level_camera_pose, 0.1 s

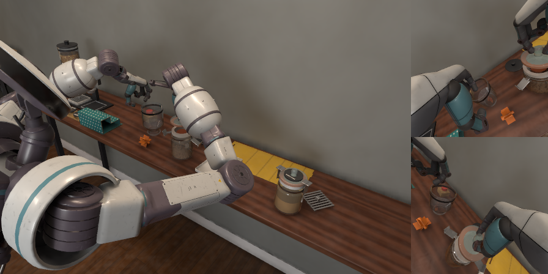R -95 617 1173, 0 100 0, 25 0 97, 7, tips 23 37 153, 25 73 155, 9 55 79. L -303 616 1279, 0 100 1, -62 0 -78, 33, tips 24 -21 138, 24 -95 139, 9 -55 92. Base. Camera 834, 1 53 85, 100 -2 0
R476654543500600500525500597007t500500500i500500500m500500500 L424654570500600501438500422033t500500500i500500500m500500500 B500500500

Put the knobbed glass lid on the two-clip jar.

R476656543500600500525500597000t503523493i503478491
